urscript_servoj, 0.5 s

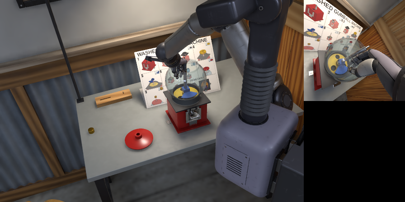R joints 150 0 0 103 -52 -53 118, 501 -259 1048, 4 -4 -100, 13 -99 5, 3, tips 12 32 104, 20 47 106, 5 48 105, -9 37 47. Torso joints 795. Base. Camera -157 514 1715, 58 -53 -61, -73 -67 -11
servoj([2.6218, -0.0005, 0.0077, 1.7933, -0.9073, -0.9326, 2.0616])
rq_move(246)
set_thumb([0.012, 0.032, 0.104])
set_index([0.020, 0.047, 0.106])
set_middle([0.005, 0.048, 0.105])
set_ring([-0.009, 0.037, 0.047])
set_torso([0.795])
set_base([0.000, 0.000, 0.0000])

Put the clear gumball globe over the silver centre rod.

servoj([2.6295, -0.0021, 0.0081, 1.7893, -0.9041, -0.9417, 2.0534])
rq_move(102)
set_thumb([0.012, 0.005, 0.105])
set_index([0.020, 0.074, 0.105])
set_middle([0.005, 0.074, 0.106])
set_ring([-0.009, 0.036, 0.051])
